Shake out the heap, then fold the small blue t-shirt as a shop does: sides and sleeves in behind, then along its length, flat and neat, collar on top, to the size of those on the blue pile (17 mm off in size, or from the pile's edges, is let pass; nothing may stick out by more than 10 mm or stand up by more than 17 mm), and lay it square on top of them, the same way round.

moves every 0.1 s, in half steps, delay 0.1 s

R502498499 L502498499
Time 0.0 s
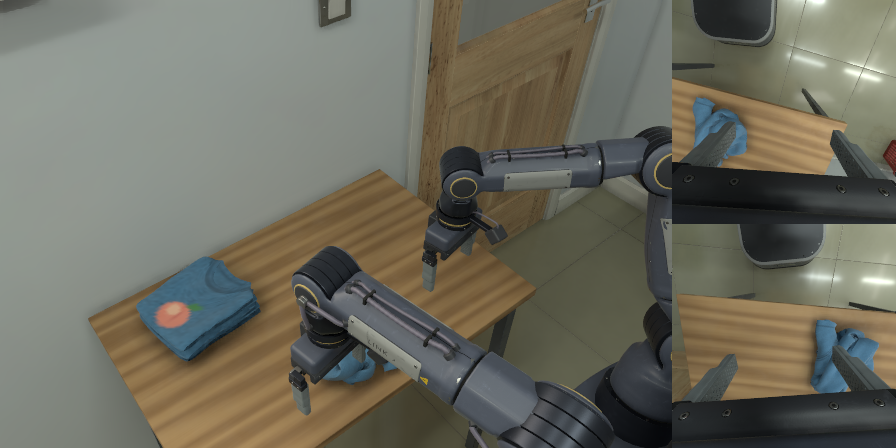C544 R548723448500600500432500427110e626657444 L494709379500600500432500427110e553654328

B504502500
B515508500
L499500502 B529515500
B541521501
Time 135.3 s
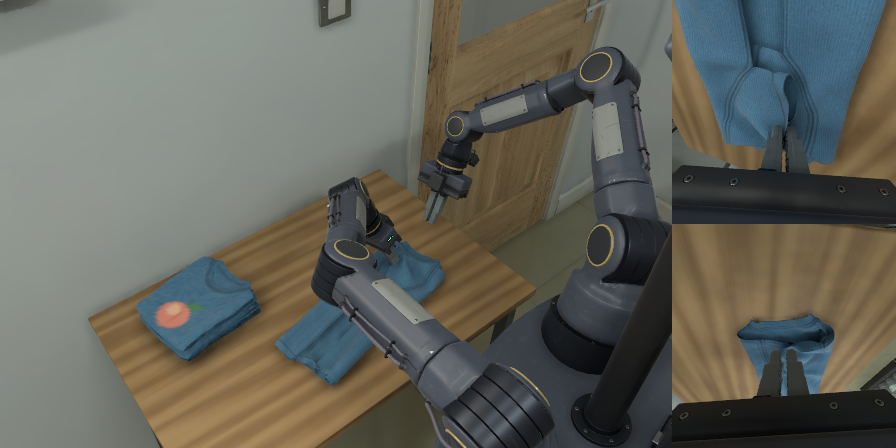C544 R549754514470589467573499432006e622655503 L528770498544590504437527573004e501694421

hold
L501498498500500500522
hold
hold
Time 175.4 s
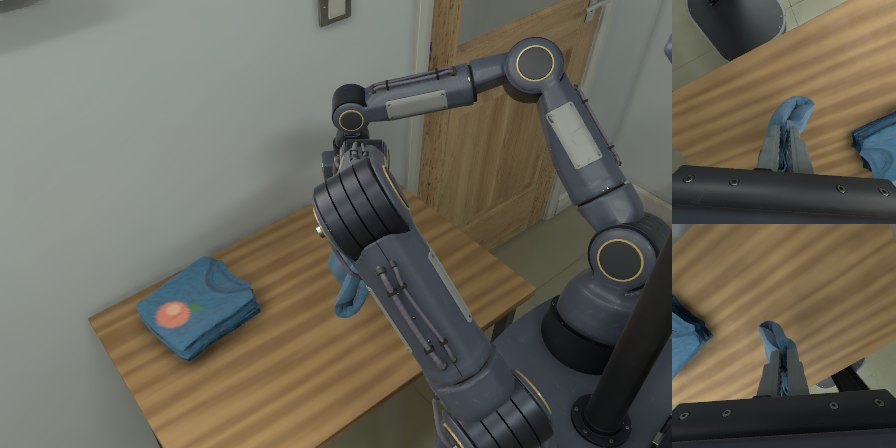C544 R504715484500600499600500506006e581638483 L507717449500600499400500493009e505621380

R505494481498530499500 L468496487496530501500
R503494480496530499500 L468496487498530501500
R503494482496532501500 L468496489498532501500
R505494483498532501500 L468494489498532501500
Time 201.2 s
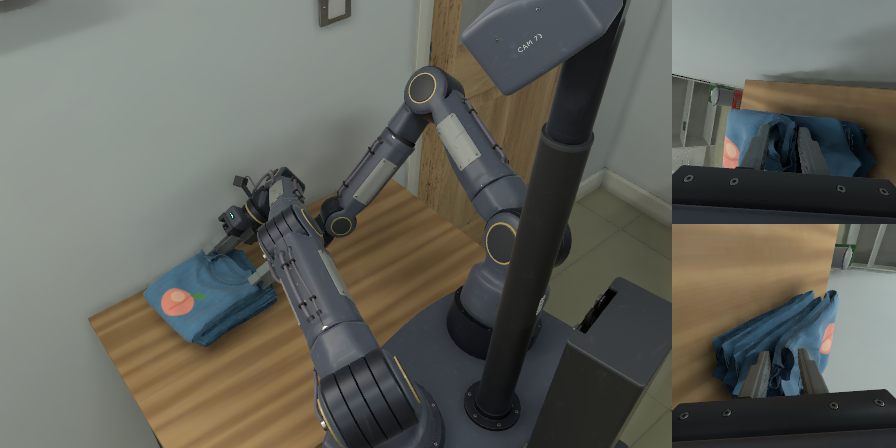C544 R451757472423558474457422454032e545665507 L424757495425562475545575549032e477690438

R489498487 L487500486
R489498487 L485500486
R489498487 L485500486
R489500487 L486500484
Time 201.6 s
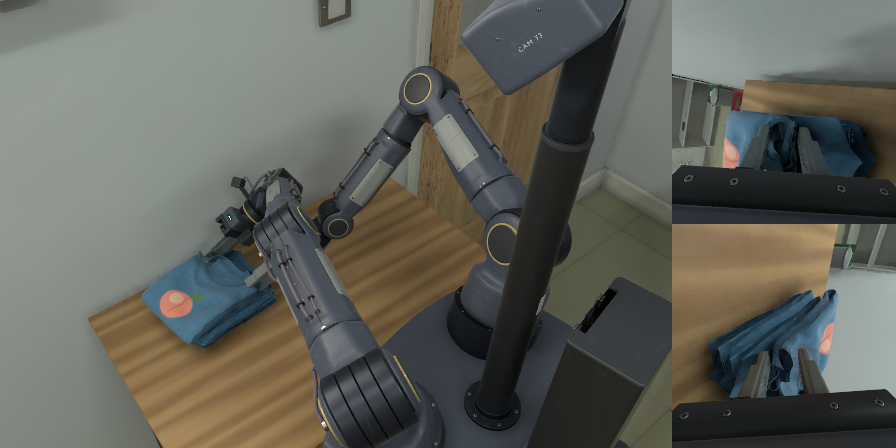C544 R449757470423558474457422454032e541664505 L422757493426562475546574549032e475687437

R489500487 L484500483
R489500487 L485500486
R489498487 L485500486
R489498487 L485500486
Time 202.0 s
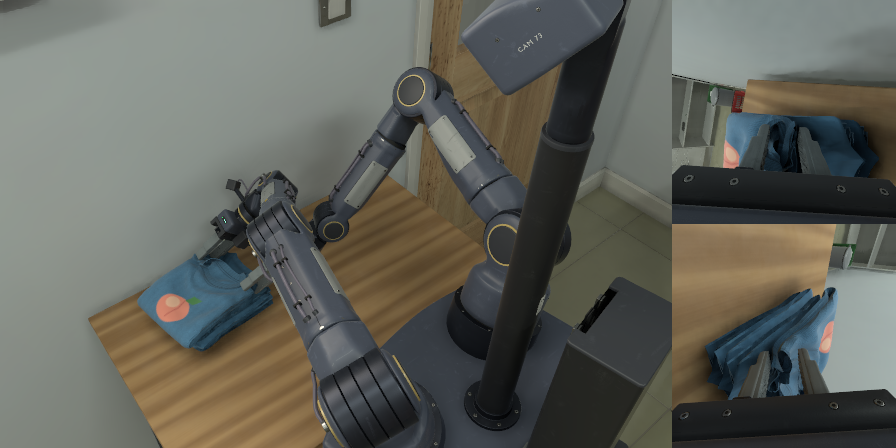C544 R447757468423558474457422454032e538663504 L420757492426562475546574549032e473686436

R491500487 L485500486
R491500487 L485500486e486500492
R491498487 L486500484e482500491
R491498487 L487500486
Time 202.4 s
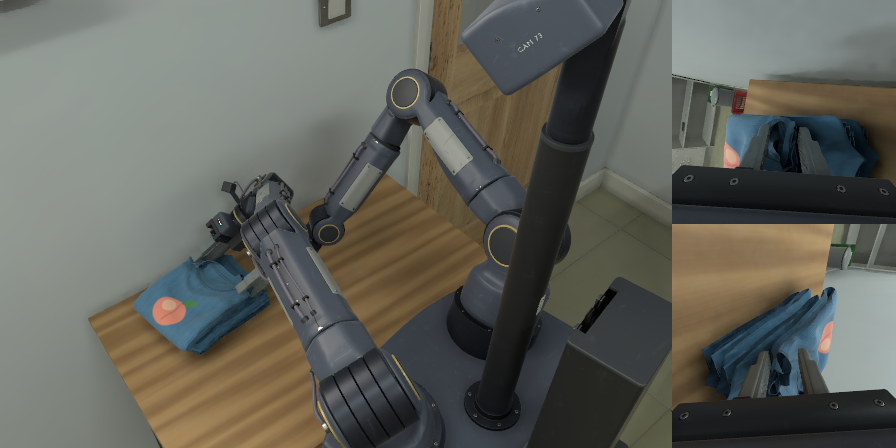C544 R445757466423558474457422454032e535663502 L418757490426562475546574549032e471684435

R492498490 L491500489
hold
hold
hold
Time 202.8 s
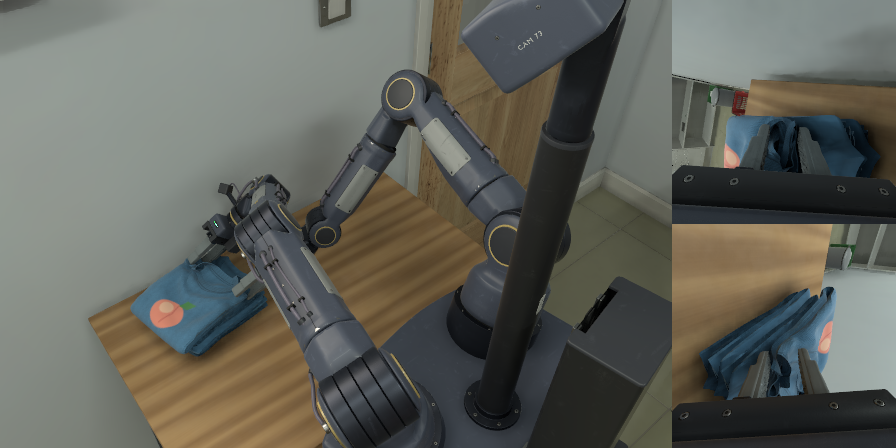C544 R444757464423558474457422454032e533662501 L417757488426562475546574549032e469684434

hold
R501502498
R501504498
R501504498
R501504498
L497498495
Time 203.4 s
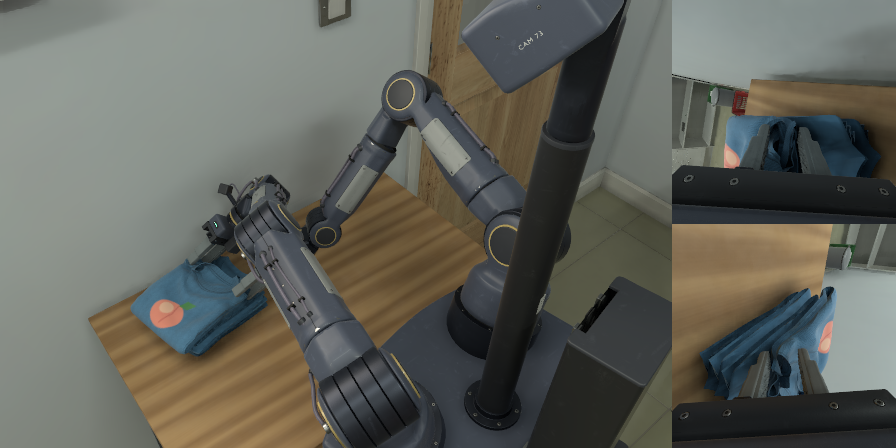C544 R444758464423558474457422454032e533663501 L416758488426562475546574549032e469684434

hold
hold
hold
R497504495 L497498495
R494504492 L495498495
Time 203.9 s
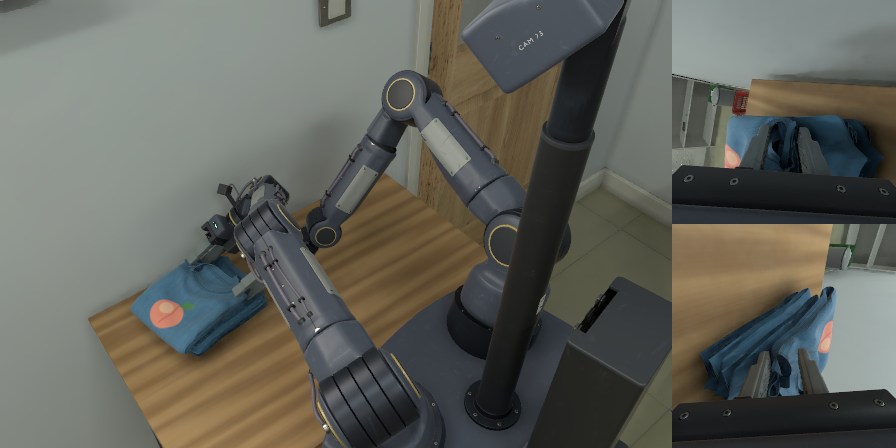C544 R444758464423558474457422454032e533663501 L416758488426562475546574549032e469684434

R491502489 L496498493
R491502487 L496498493
R491504487 L496498493
R493504488 L494498492
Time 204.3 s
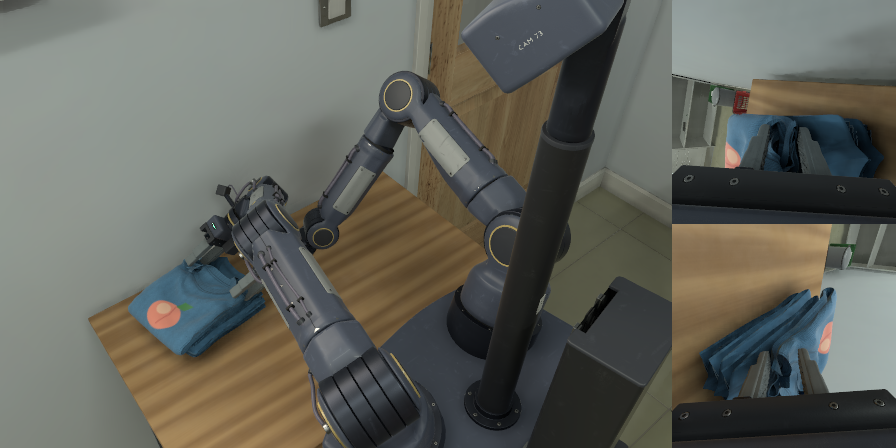C544 R442758463423558474457422454032e531662499 L415758487426562475546574549032e468683433

R492504490
R493504488500500500500 L495498495
R493504488 L496500493
R493504488 L494500492
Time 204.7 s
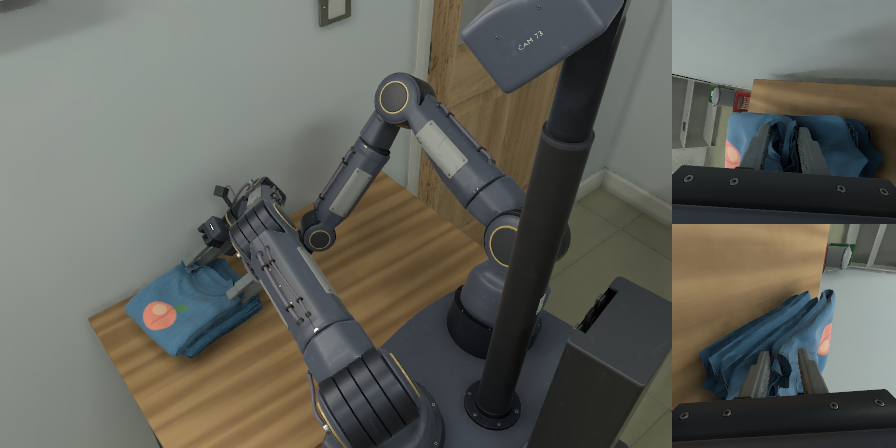C544 R441758462423558474457422454032e530662498 L414757486426562475546574549032e467683433

hold
hold
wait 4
L499498496
hold
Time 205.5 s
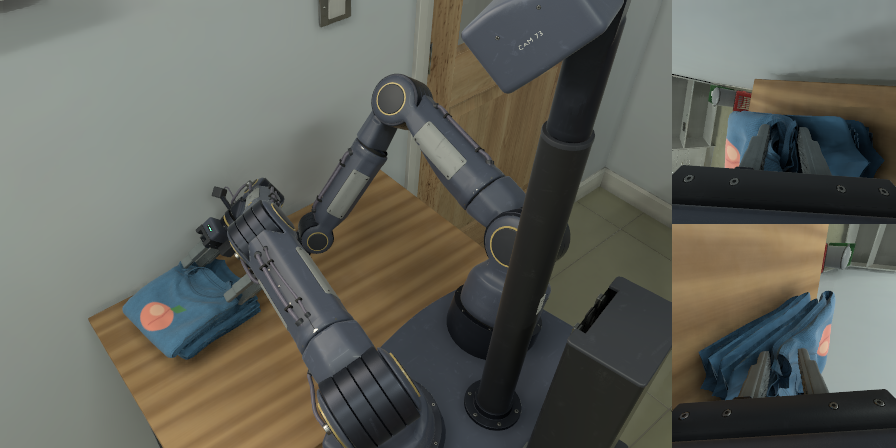C544 R440758461422558474457422454032e528662497 L413758486426562475546574549032e466682433

hold
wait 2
R499496496 L501494498
R499488496 L501488498
hold
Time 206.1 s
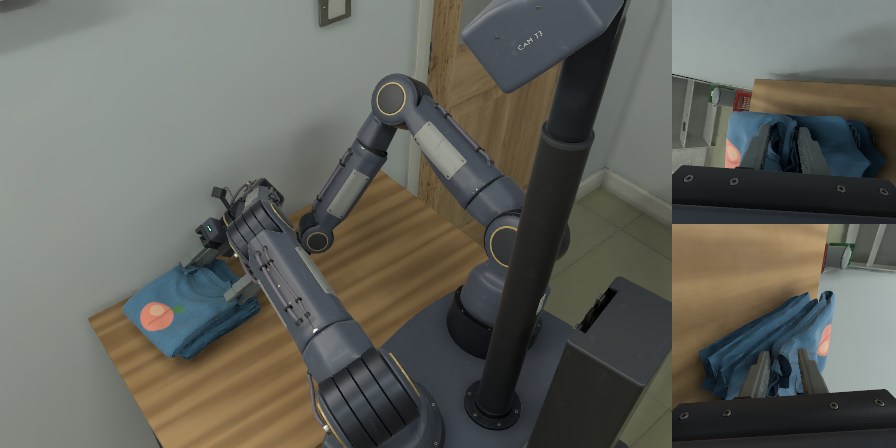C544 R440758461423558474457422454032e528662497 L413757486426562475546574549032e466682433

R501494496
hold
L501498498
R502498499500500500510 L501496498500500500510
R501494496 L501494496
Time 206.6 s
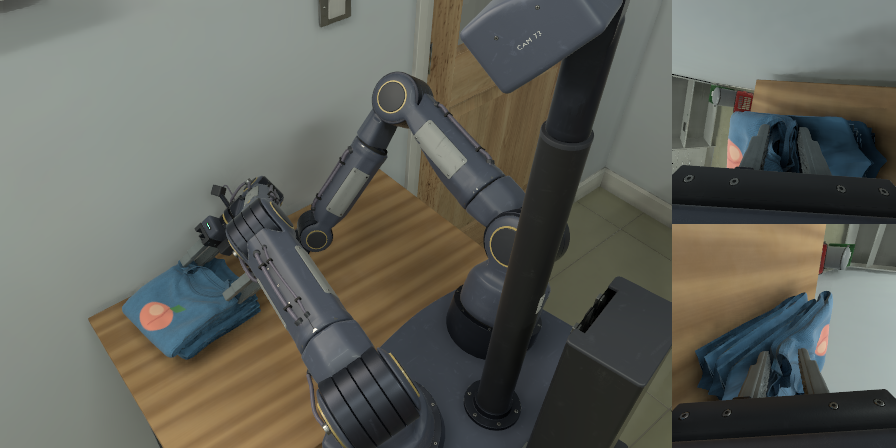C544 R440756461423558474457422454032e529661497 L413756486426562475546574549032e466681432

R499490496 L499492496
R499490496 L499492496
R502492499 L501494498
R508492500 L506492500
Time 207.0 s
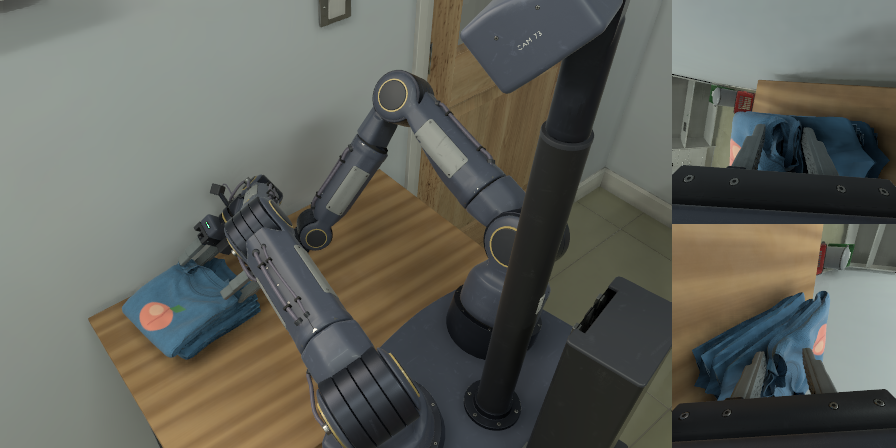C544 R439755460423558474457422454042e529659497 L413755485426562475546574549042e466680432

R512488501 L512486501
R514486502 L516484502
R513486504 L516484502
R515486504 L514484502
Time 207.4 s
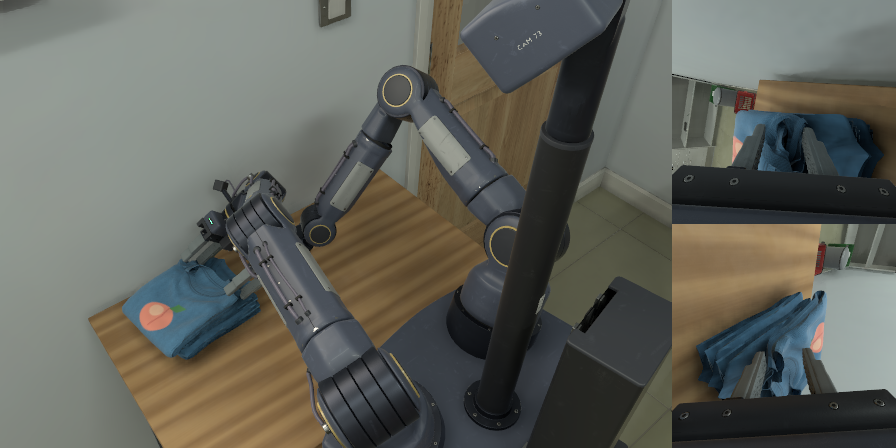C544 R442752461423558474457422454042e531658497 L415753486426562475546574549042e467678432

R516486502 L514484502
R514486502 L516484502
R514484502 L516484502
R514484502 L514484502
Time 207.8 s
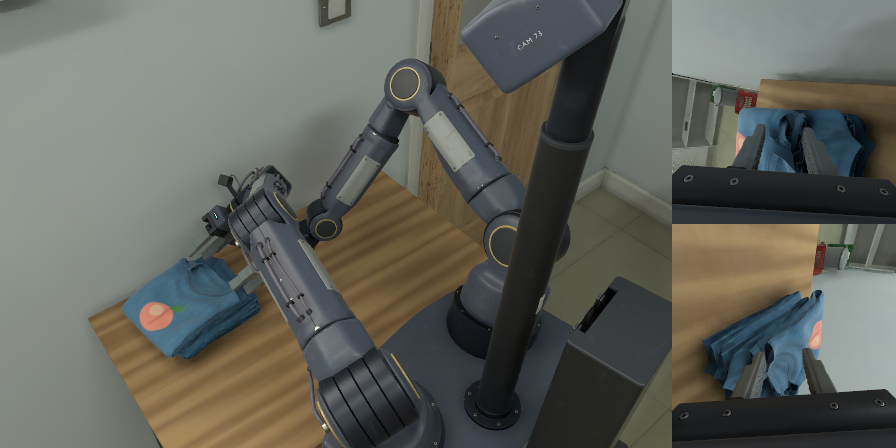C544 R445749462423558474457422454042e535655499 L418749487426562475546574549042e468675433

R514486502502500501500 L512484501502500499500
R509486505508500494500 L506484500508500492500
R500486508514500485500 L499484498514498485500
R495484509517498482500 L493484494517498482500
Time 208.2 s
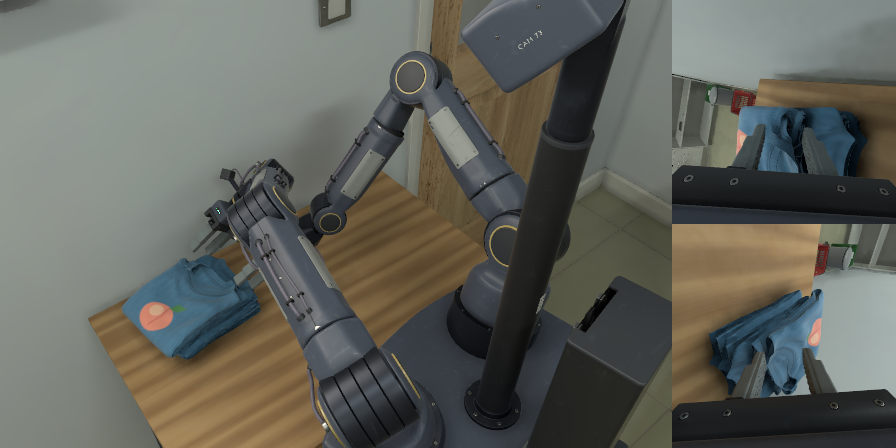C544 R447747464424561476455425451042e536651498 L420747488428566477548571551042e468672432

R495484509517498482500 L493486494518498480500
R499484510517500482500 L495486495518498480500
R499484510519500482500 L495484495518498480500
R497484510519500482500 L495484495517500482500e463480463
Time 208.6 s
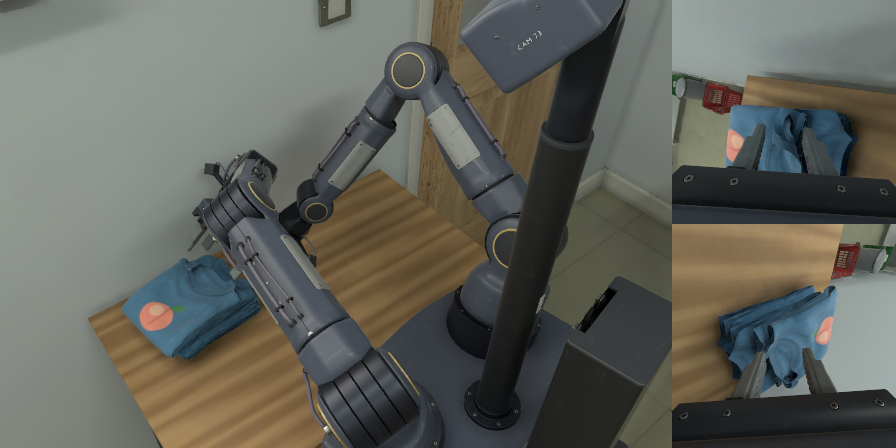C544 R446744466433573484446438442042e533641488 L419744487438577485556556560042e461665426

R497484510517500484500 L495484496517500482500
R500488506511500491500 L499490498511500489500
R501494502
hold
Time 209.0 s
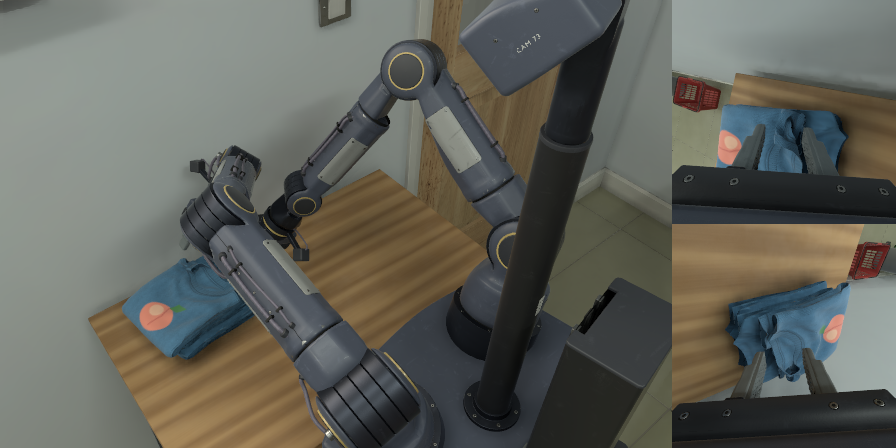C544 R446741468441580492441450437042e531634479 L418741487447584494562544566042e454660419

hold
R505506497493502509494 L504504495494500507494
R508512494487504517500 L508506494488502515500
R512514495484506520500 L513508497485504519500
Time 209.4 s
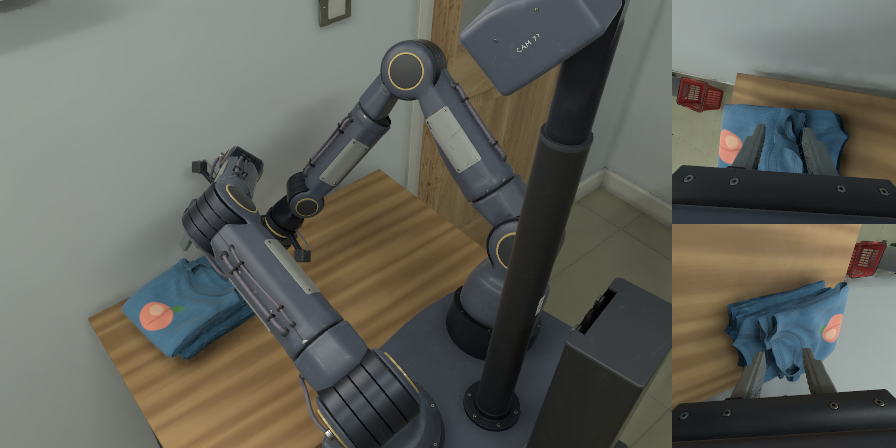C544 R446742468438577490443446439042e531635480 L418742486444582491560548564042e455661419

R512514495483506522500 L513508497486502519494
R510514494485506523494 L511508497486502519494
R510514494485506523500e501538534 L509506496486504519500
R510514492483506522496e503542536 L509506496486504519500
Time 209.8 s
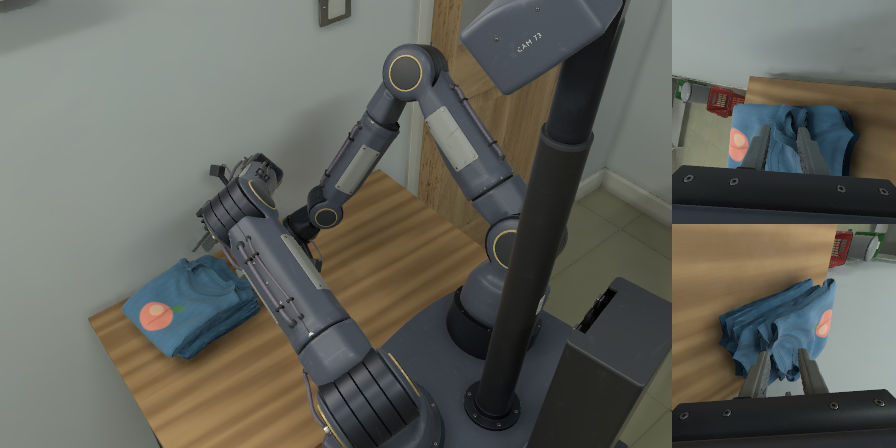C544 R448746467424563485451429449032e532642488 L420744486432571484553563556030e462664426

R510514494483506522500 L512506495485502519500
R510512494483506522500 L511508497485502519500
R512512495485506523500 L511506497486504519500
R512512495485506523500 L511506497486504519500
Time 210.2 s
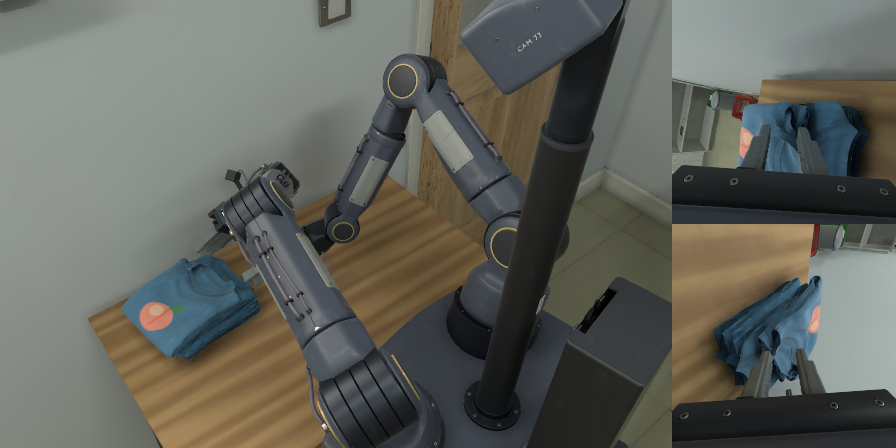C544 R450749466414548482462417460028e534652496 L422746486422559479545576548030e469669432

R512512495486506521500 L511506497487504517500
R507506498491504512500 L507502498491502510500
hold
hold
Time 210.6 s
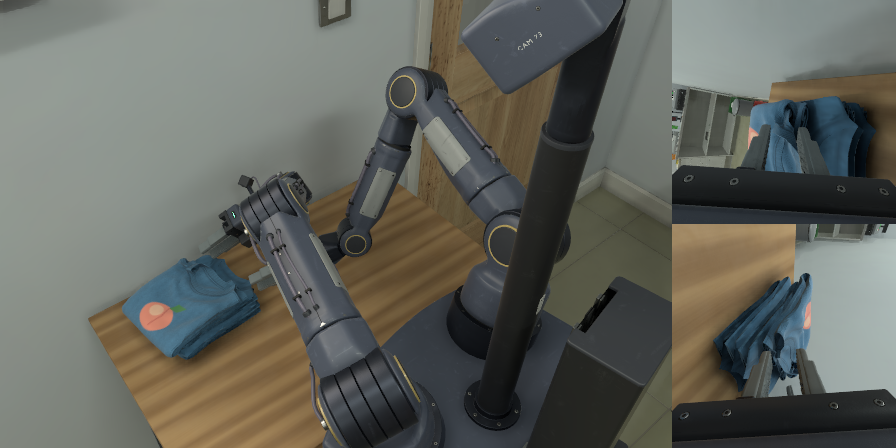C544 R452751466410538481469411467028e535660501 L424747486418552476539582542030e472673434

hold
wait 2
R491504493500500500496 L493504496
R484510489 L485510494
R479512486 L481514493
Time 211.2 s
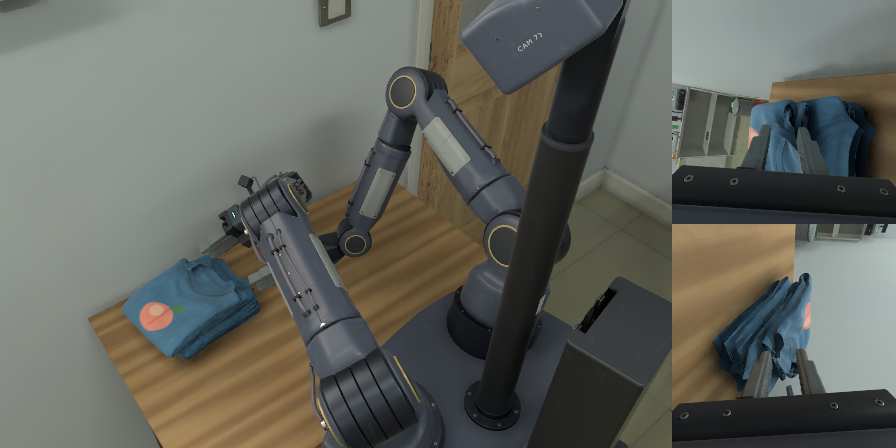C544 R450751465410538481469411467028e534661501 L423748485418552476539582542030e472673434

R479510486 L481512495
R478510488 L481512495
R480510488 L481512495
R482508491 L483510493
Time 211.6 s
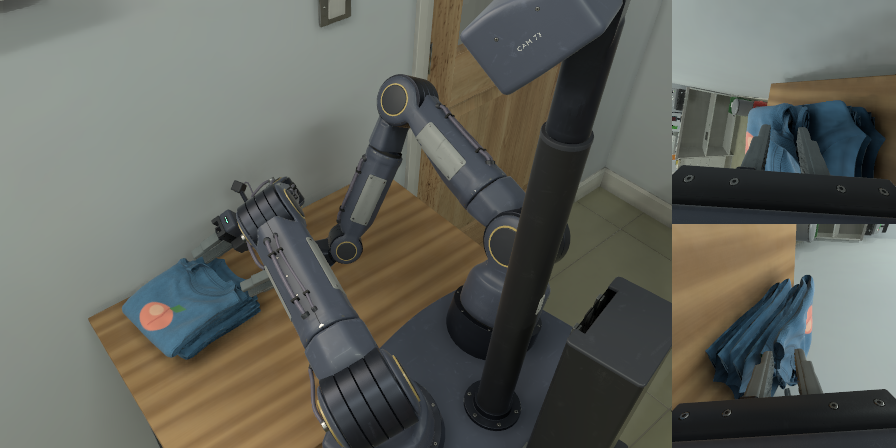C544 R446754463410538481469411467024e530664499 L419751485418552476539582542030e470676434

R481506493 L483508493
R481506493 L483508493
R483506493 L483510493
R483506495 L486510492
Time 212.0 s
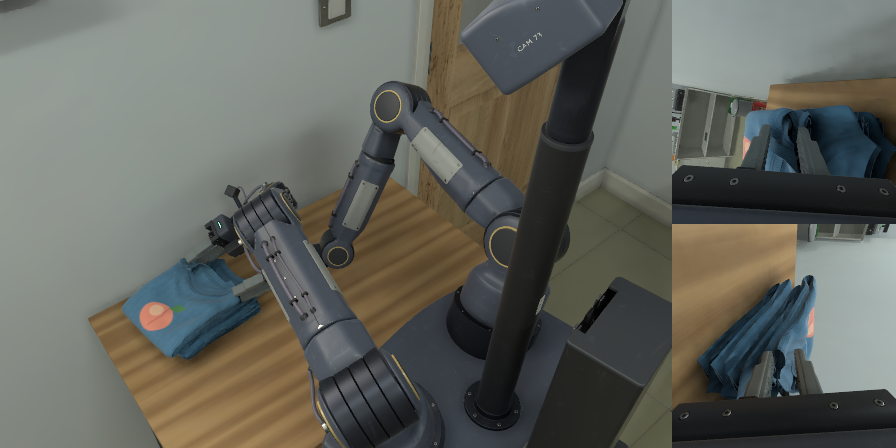C544 R442756462410538481469411467024e527667498 L415753484418552476539582542030e469678433

R485506496 L488508492
R491504495 L491504495
hold
hold
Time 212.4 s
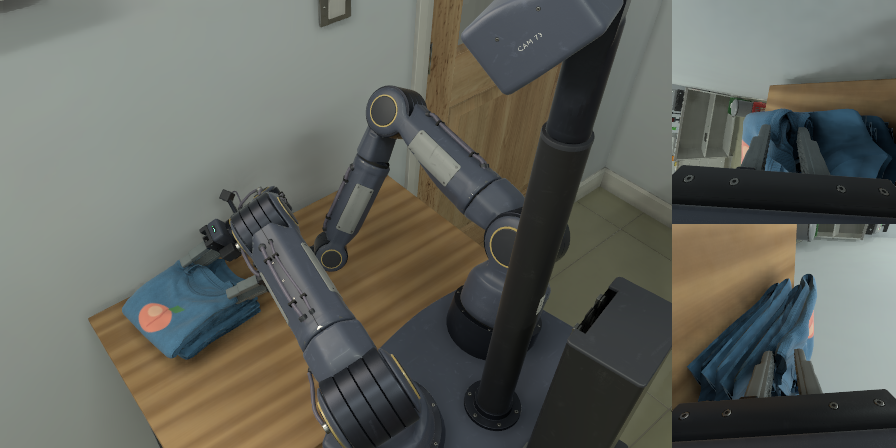C544 R439756462409538481469411468023e526668497 L413755483418552476539582542030e468679433

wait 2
R499502498502498501497 L499500498500500500497
R499500498
R501498498500500500500
R501496498 L499498496500500500496
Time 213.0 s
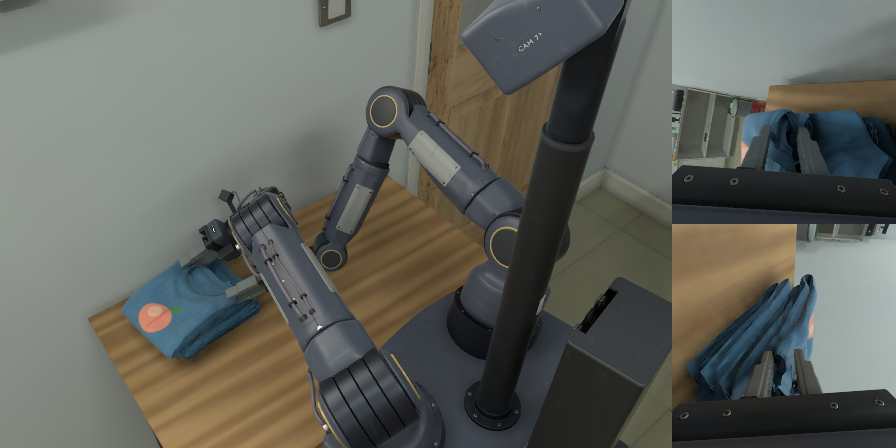C544 R439756462410538481470411467020e526668497 L412755483418552476539582542028e468679433

R501494498500500500497 L499498496500500500497
hold
R501498496500500500497 L499498498502500501497
hold
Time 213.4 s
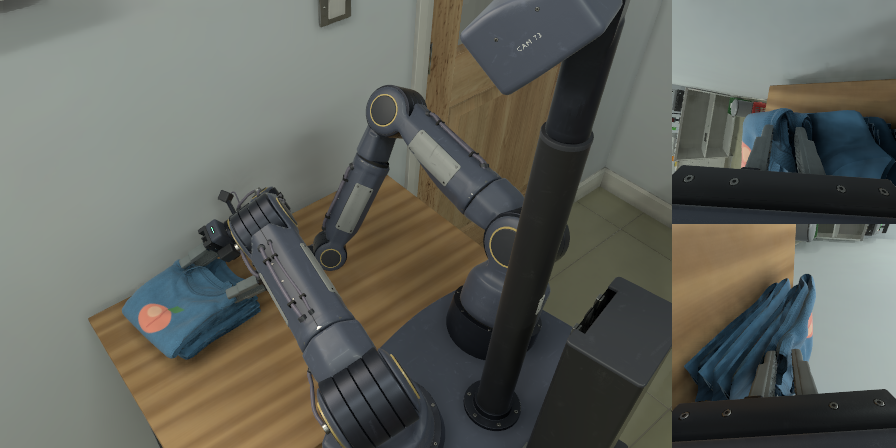C544 R439756462410538481469411467014e526667497 L412755483418552476540582542021e468679433

R501500498500500500497 L501498498499500502497
hold
R502498499500500500497 L501498498500500500497
R501498498
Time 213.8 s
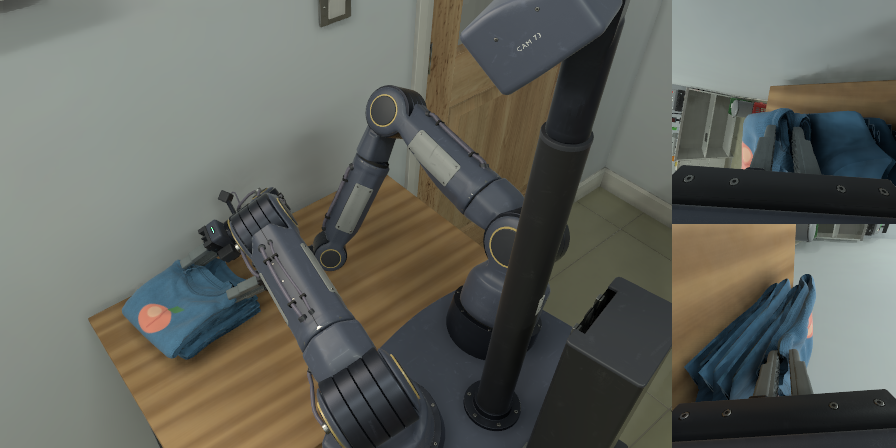C544 R439756462410538481469411467007e526667497 L412755483417551476539582542015e468679433

R501498498502500501497 L501498496500500500497
hold
L501498498500500500497
hold
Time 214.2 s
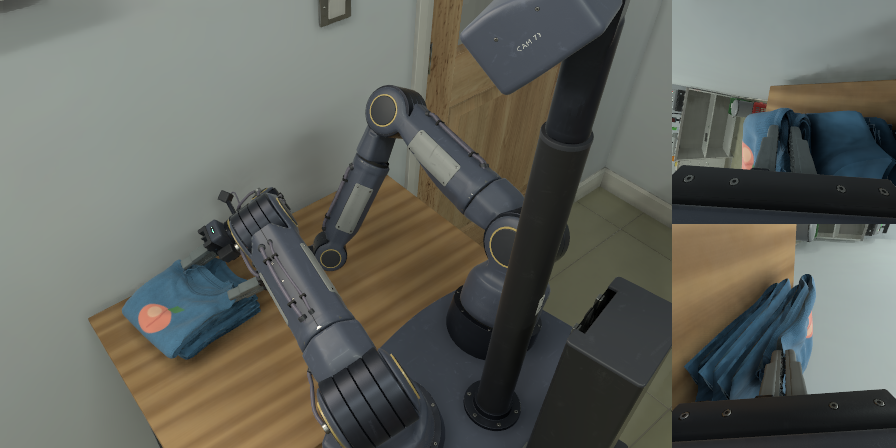C544 R439756461410538481470411467003e526667497 L412755483417551476539582542013e468679433

L501500498500500500497
R501498498500500500508
hold
hold
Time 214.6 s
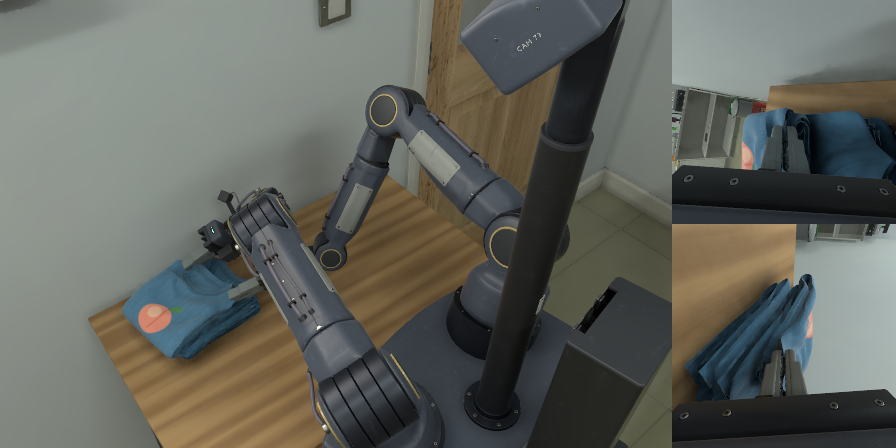C544 R439756461410538481469411467003e526667497 L412755483417551476539582542004e468679433

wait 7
R501500498500500500504 L501498498500500500497
L502498499
R504496501 L504494501
R505492504 L505490504500500500504
R507490504 L507488506500500500504
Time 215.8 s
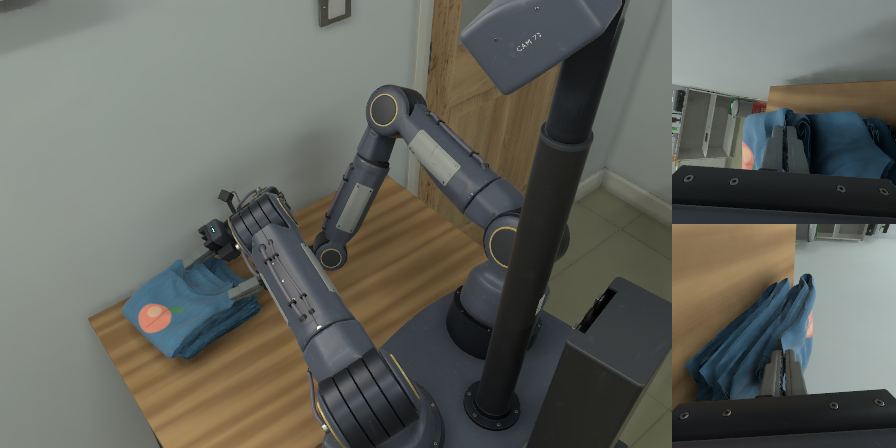C544 R439755462410538481469411467003e527667498 L412754484418551476539582541003e468679433

R507490504 L507490506
R507490504 L507490506
R505490504 L507488506
R505490504 L507488506
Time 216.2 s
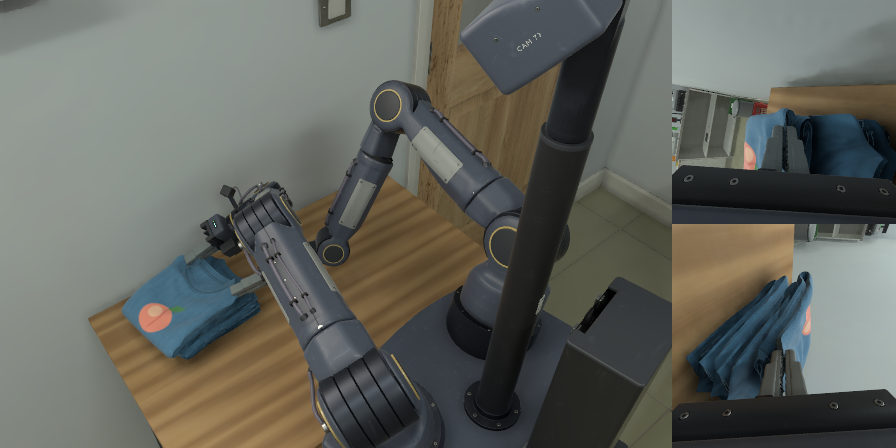C544 R440754463410538481469411467003e528665498 L413752485418551476539582541003e469679434

R507490504 L507488506
R507490504 L507490504
R505490504 L507490504
R504492501 L503492503
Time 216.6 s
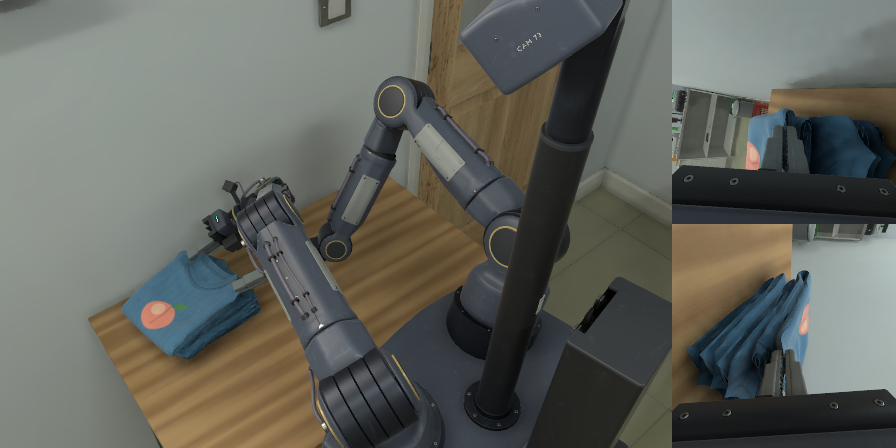C544 R442752465410538481469411467003e530663499 L415750487418551476539582541003e471678434

L502496501
hold
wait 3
R502500501 L504498501
R505500504 L509500505
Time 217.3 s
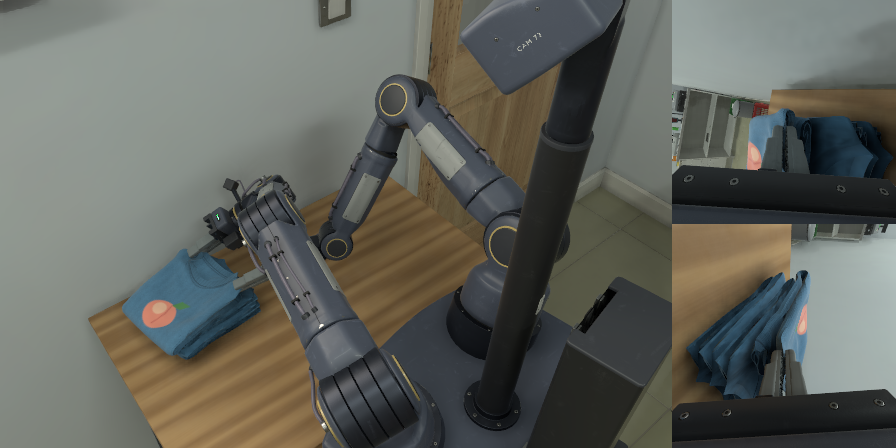C544 R442751465410538481469411467003e530663499 L415750487418551476539582541003e471679435

R507500504 L512500508
R509498505 L511500507
R507498504 L511500507
R507500504 L511500505
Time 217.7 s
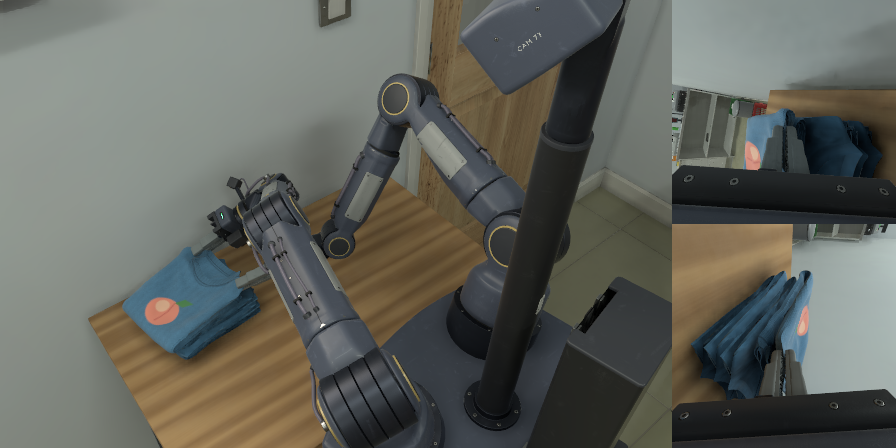C544 R443752466410538481469411467003e532663500 L417750489418551476539582541003e473681436

R507500504 L511500505
R507498506 L509500507
R507498506 L511500507
R505500504 L511500507
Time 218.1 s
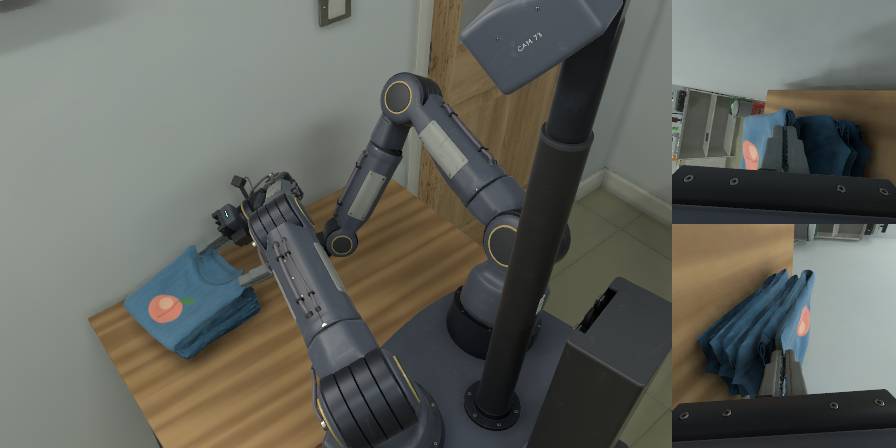C544 R445752468410538481469411467003e533663501 L419751491418551476539582541003e475682437

R505504504e498502499 L509504505
R505508504 L507508504
R506508502 L505510504502500501500
R506508502 L506510502
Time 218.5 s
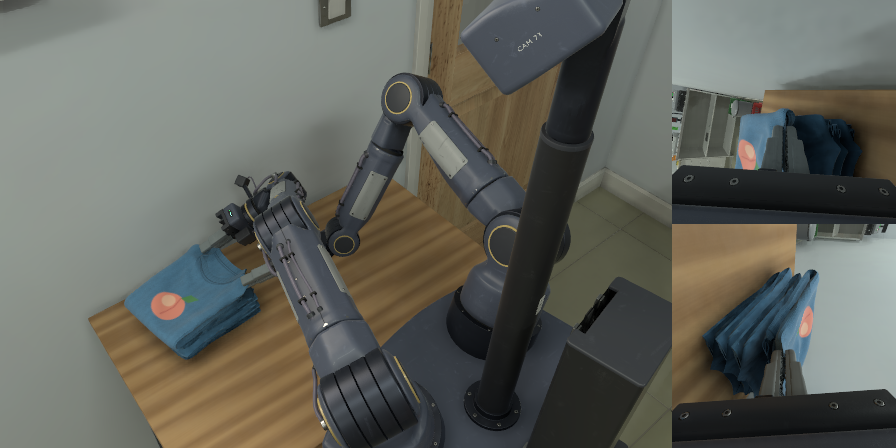C544 R446753469410538481469411467003e533663501 L421752492418551476539582541003e476684437

R504510501 L506508502
R504510501 L506510502
R504510501 L506510502
R503508503 L506510502
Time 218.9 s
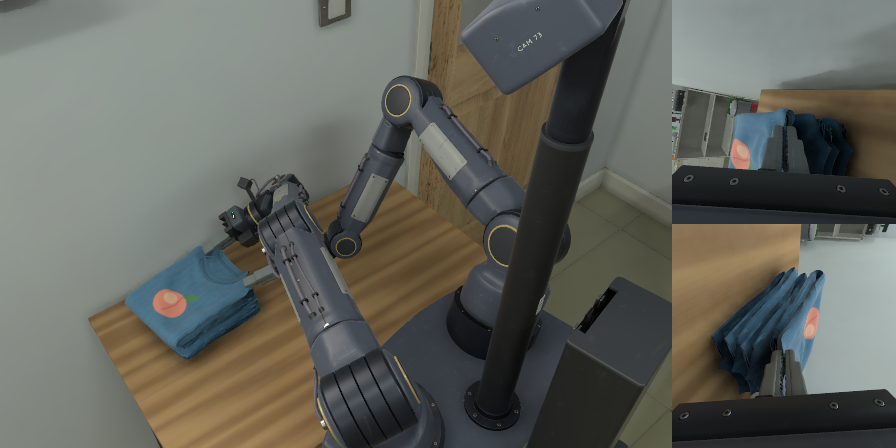C544 R447755469410538481469411467003e534665502 L422755493418551476539582542003e478687438

hold
hold
hold
hold
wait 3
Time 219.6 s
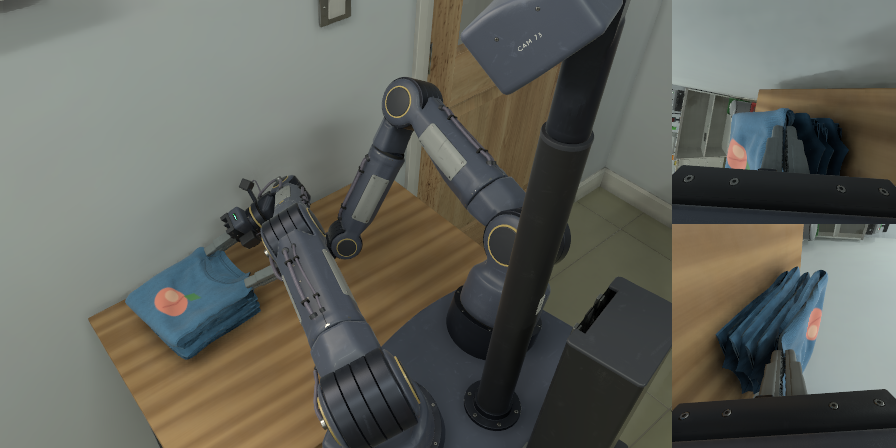C544 R447756470410538481469411467003e534666502 L422756494417551476539582542003e479689438

R502500499 L504502501
R506502502 L505504504
R507502504 L507504504
R507502506 L507502504
hold
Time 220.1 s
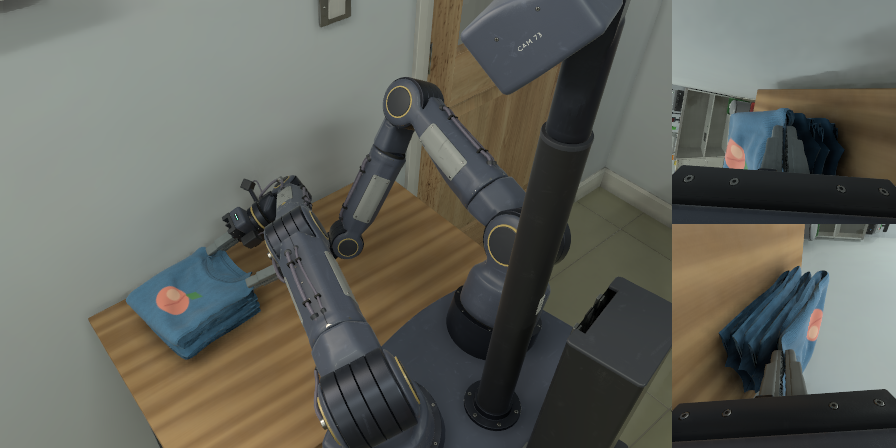C544 R448757471410538481469411467003e535667503 L423757495417551476539582542003e481692439

hold
hold
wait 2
R501496498500500500515 L501496496500500500517
hold
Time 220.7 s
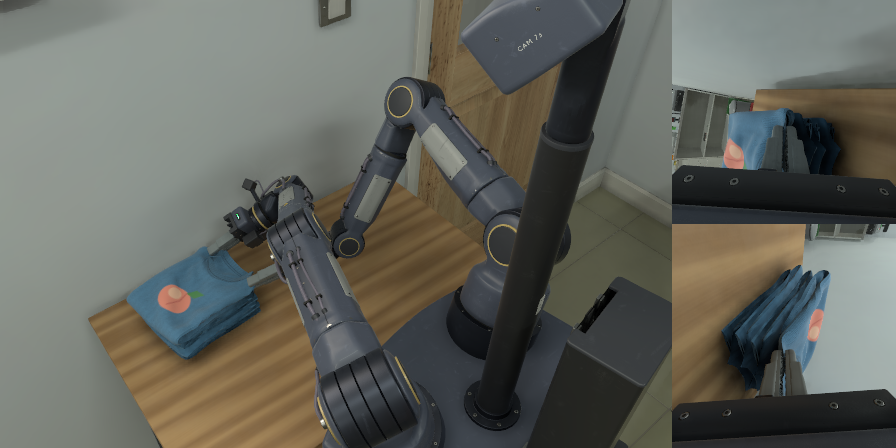C544 R448757471410538481469411467003e535667503 L424757495417551476539582542003e481693439

R501494498 L501494498
hold
R501496496 L501496496
hold
